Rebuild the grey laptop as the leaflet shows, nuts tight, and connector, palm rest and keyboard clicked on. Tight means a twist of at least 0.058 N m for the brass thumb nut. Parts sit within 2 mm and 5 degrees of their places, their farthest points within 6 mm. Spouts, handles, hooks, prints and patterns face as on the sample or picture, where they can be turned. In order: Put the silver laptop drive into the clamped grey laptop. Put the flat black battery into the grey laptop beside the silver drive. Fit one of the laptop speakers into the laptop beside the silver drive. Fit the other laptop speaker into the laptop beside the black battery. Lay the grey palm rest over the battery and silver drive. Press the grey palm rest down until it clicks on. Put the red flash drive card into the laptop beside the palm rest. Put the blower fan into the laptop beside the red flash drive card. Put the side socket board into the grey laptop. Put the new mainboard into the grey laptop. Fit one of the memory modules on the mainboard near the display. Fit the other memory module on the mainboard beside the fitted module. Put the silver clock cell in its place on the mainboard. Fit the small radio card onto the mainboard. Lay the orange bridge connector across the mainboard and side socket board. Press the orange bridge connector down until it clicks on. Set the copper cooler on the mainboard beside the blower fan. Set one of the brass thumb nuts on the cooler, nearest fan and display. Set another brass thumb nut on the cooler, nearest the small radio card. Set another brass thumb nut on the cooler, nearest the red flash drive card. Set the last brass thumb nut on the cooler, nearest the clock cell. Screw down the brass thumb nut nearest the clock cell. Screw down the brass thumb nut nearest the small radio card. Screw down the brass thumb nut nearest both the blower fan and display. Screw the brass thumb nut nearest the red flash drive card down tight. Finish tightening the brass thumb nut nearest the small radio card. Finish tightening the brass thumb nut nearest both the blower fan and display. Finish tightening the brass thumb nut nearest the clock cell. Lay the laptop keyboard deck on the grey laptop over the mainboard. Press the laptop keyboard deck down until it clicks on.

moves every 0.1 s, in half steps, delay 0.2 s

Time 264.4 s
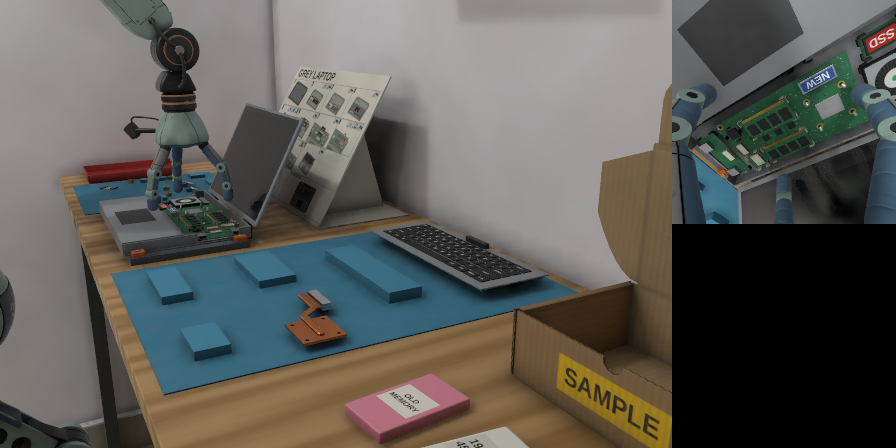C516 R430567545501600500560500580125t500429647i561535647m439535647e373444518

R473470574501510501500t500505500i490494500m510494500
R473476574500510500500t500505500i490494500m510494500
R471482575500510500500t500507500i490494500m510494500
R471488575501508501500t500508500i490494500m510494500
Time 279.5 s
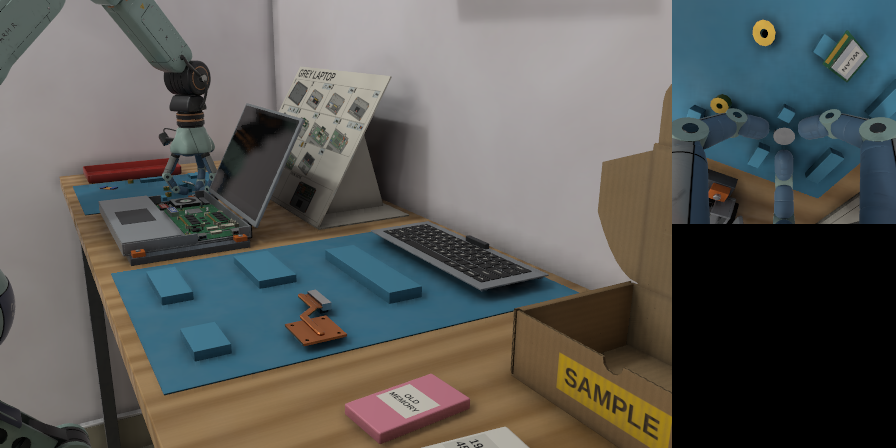C516 R421585611500600500591500542031t500476633i520511633m480512633e385466554

Rt500505500i495497500m505497500
Rt500504500i495497500m505497500
Rt500504500i495497500m505497500
Rt500504500i495497500m505497500
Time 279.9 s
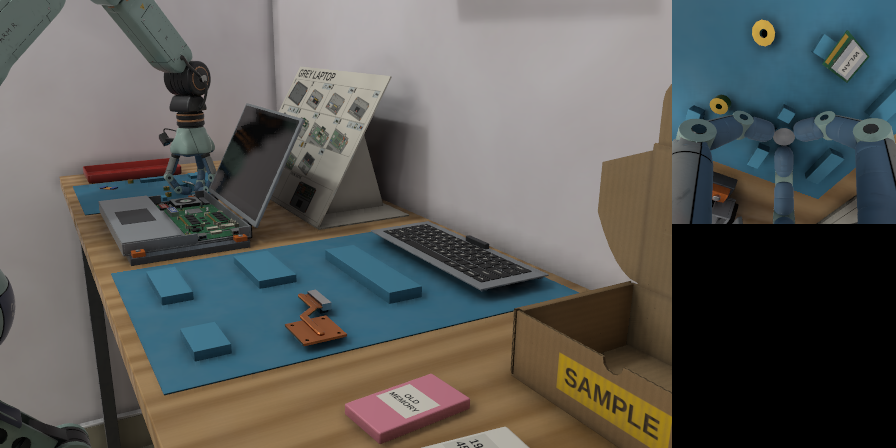C516 R421585611500600500591500542019t500482633i515509633m485509633e385466554

Rt500500499i499499499m501499499
Rt500503497i495497496m505497496
hold
hold
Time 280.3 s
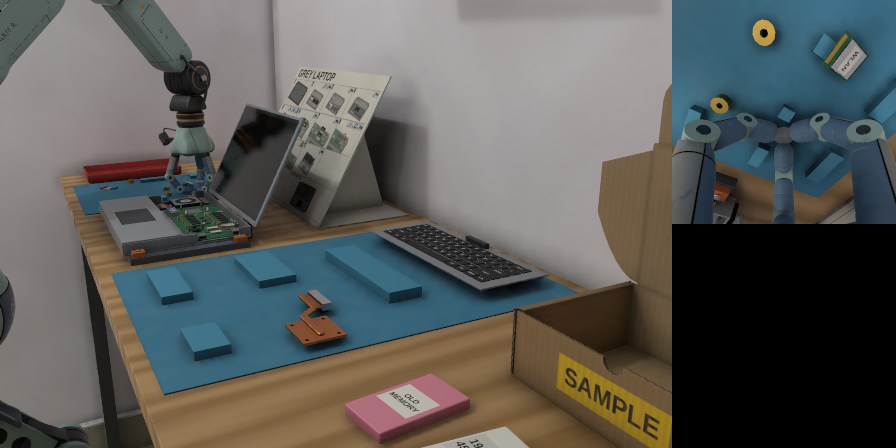C516 R421585611500600500591500542014t500484633i513507633m487507633e385466554

Ri494498496m506497496
Rt500504497i493497495
Rt500505497m507496495
Ri492496495m508496495
hold
R500500500t500506496i491495493m509495493
R500496500
R499486493500502500500t500507495i489495492m511494492
R498474483500506500500
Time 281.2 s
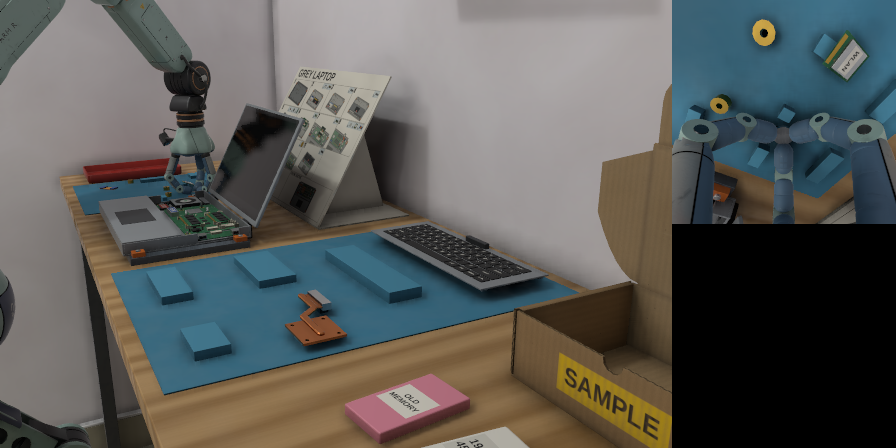C516 R421585611500600500591500542014t500484632i513507633m487507633e385465554

R497466464500512500500t500509494i488494491m512494491
R500462446500518500500
R505464425500524500500i487493490m513493490
R512474410500528500500t500510493i486493489m514492489
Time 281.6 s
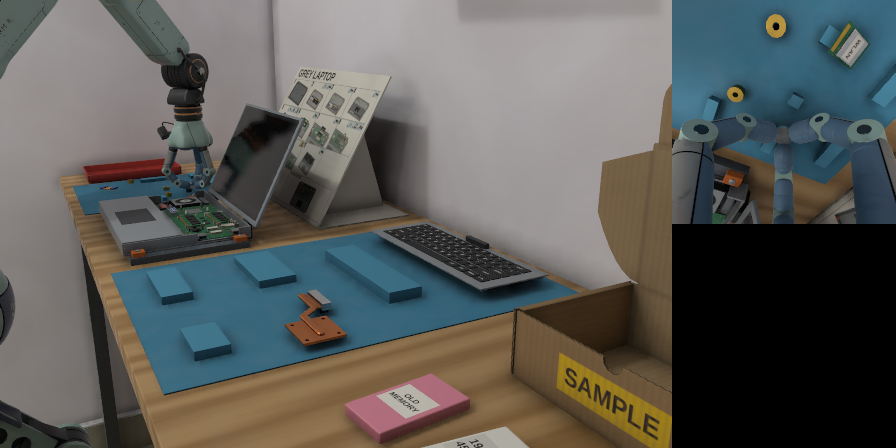C516 R420579605500600500593500536014t500484632i513507632m487507633e382459547

R520484403500530500500
R524494396499530501500
R524500396499530501500
R524500396497528500500
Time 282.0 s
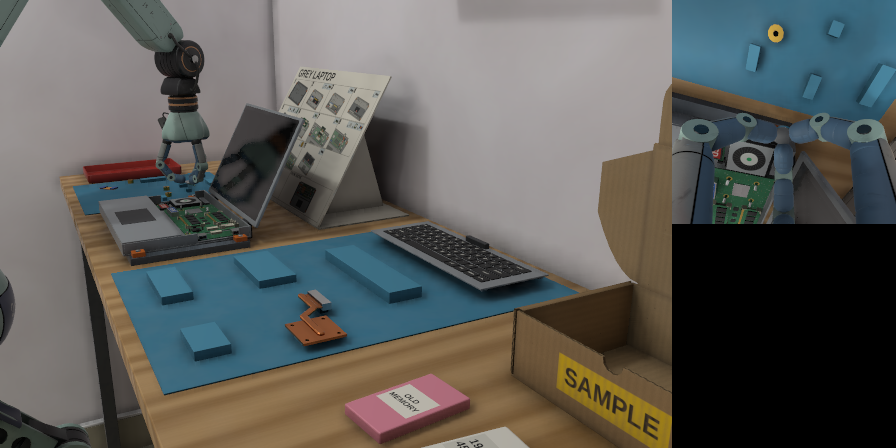C516 R424574585500600501599500515014t500484632i513507632m487507633e380452535

R526500395499530499500
R526500395499530499500
R526500395499530501500
R526500395499530501500
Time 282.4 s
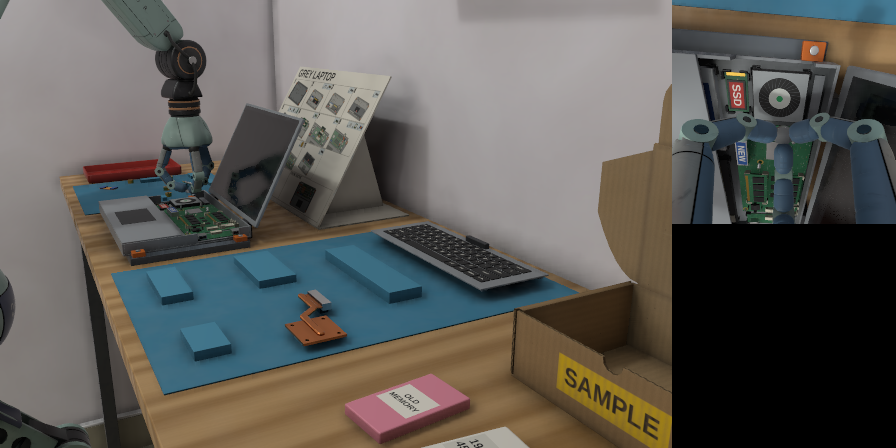C516 R429574562500600501600500493014t500484632i513507632m487507633e379448525

R524502396499528499500
R524502399499528499500
R521504413497526500500
R517506430497520500500
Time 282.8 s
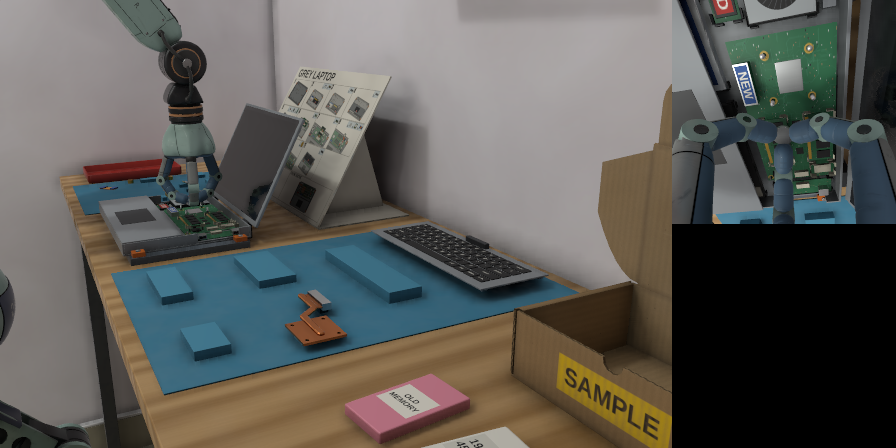C516 R435574539500600501596500471014t500484632i513507632m487507633e379447518

R512508454499512499500
R507508475500506500500
R503506489
R500502497497502500500
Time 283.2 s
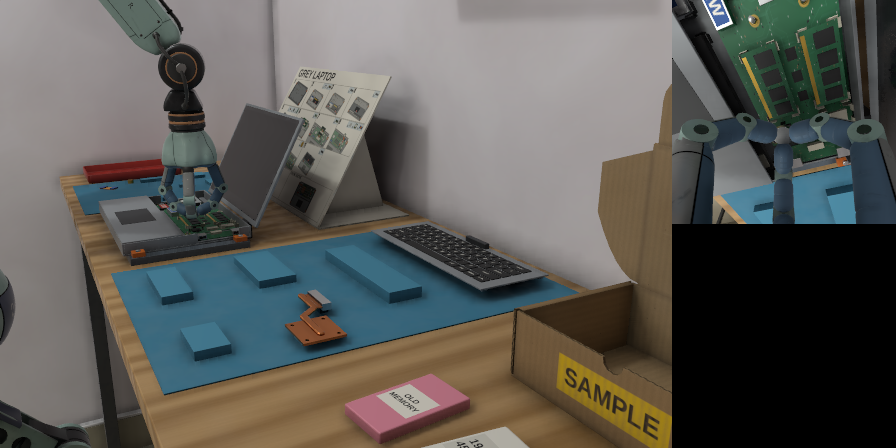C516 R438575525501600501591500458014t500484632i513507632m487507633e381447515

R500500500
hold
hold
R500502500
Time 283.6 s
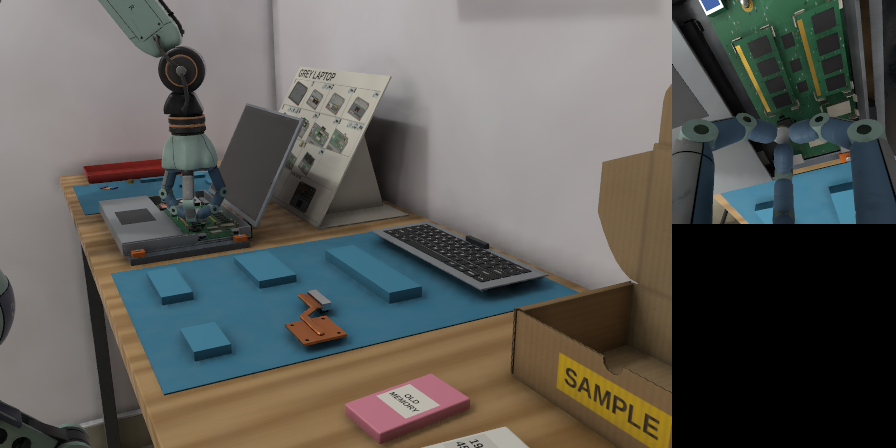C516 R438576524500600500590500457014t500484632i513507632m487507633e381447515

R503506500
R504508499501500499500
R503510497
R501510499
R500510500
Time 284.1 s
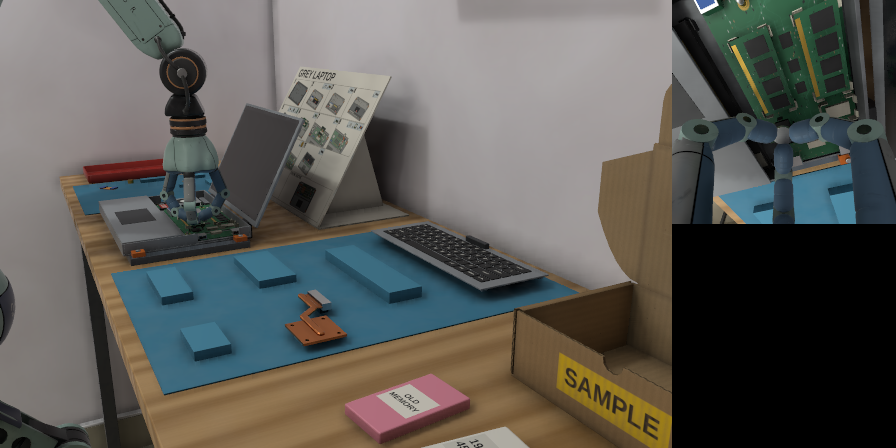C516 R439577524501600501590499457014t500484632i513507632m487507633e382448516

R500508500
R500506500
R500506500
R500506500
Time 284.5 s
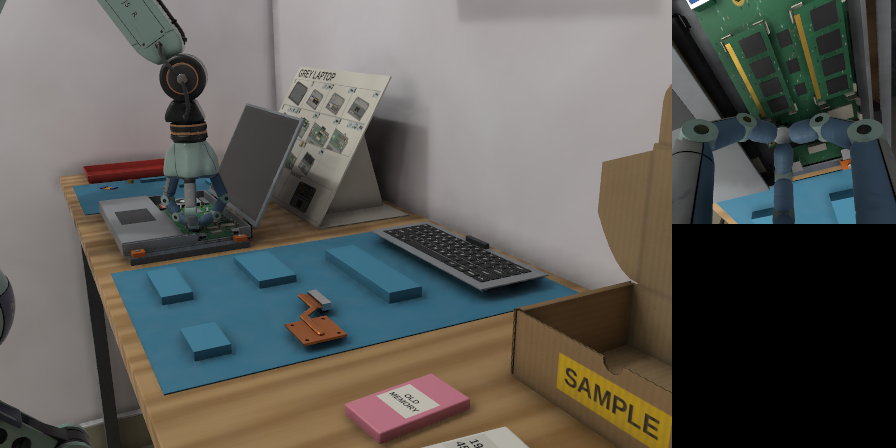C516 R439579524501600501590499457014t500484632i513507632m487507633e384449516

R500500500
hold
hold
hold
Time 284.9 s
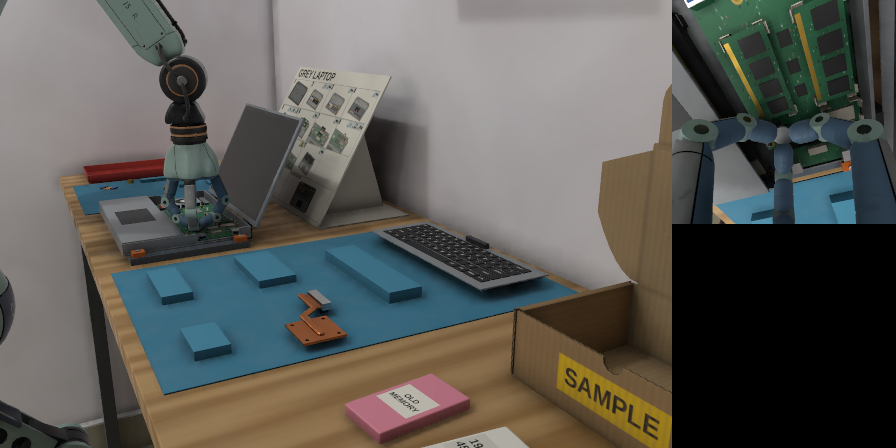C516 R439579524501600501590499457014t500484632i513507632m487507633e384449516

hold
hold
Rt500509494i488493491m512493491
Rt500504498i495497497m505497497
Rt500499500i501500500m499500500
Rt500497500i502502500m497501500
Rt500495500i504503500m495503500
Ri505503500m495503500
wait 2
